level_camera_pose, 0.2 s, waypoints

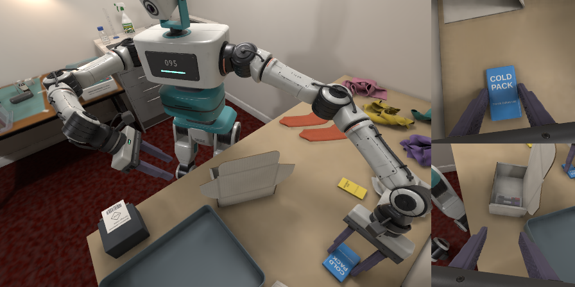R -193 483 377, 57 81 12, 20 0 -98, 62. L 318 658 147, -31 93 -22, -57 0 82, 59. Base. Camera 676, -6 71 70, 100 8 0
R452621344557581512520500402062 L579664287469593478443500582059 B500500500

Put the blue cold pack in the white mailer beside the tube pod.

L579664287469593478443500582056
